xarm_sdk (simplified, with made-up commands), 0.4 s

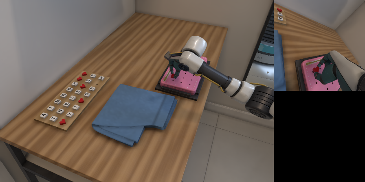R 510 -657 79, 0 -2 -100, 47 -88 1, 9, tips 15 30 124, 15 63 125, 6 45 62, -10 43 56, -22 42 51. Base. Camera 550 219 710, 11 -75 -65, -99 -15 0
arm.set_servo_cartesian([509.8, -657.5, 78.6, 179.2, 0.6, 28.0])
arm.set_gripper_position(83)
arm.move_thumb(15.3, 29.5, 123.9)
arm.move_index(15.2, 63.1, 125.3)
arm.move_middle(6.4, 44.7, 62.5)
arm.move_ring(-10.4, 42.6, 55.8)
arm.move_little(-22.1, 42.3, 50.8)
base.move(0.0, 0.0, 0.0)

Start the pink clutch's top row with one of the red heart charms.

arm.set_servo_cartesian([510.1, -656.8, 68.3, 179.2, 0.6, 28.0])
arm.set_gripper_position(0)
arm.move_thumb(15.3, 37.8, 121.7)
arm.move_index(16.4, 56.0, 122.9)
arm.move_middle(6.4, 44.8, 62.4)
arm.move_ring(-10.6, 42.8, 55.5)
arm.move_little(-21.7, 42.2, 50.8)
base.move(0.0, -0.1, 0.0)
